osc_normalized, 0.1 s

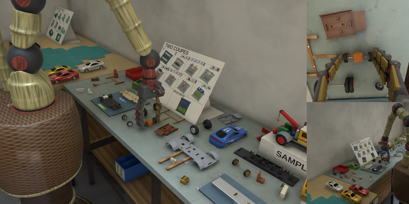R 434 -247 28, -1 1 -100, -100 -1 1, 80. Base. Camera -158 -1096 647, 52 72 -46, 81 -58 1

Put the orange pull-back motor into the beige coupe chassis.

[0.000, -0.001, -0.004, 0.000, 0.000, 0.000, 0.04, 0.000, 0.000, 0.000]
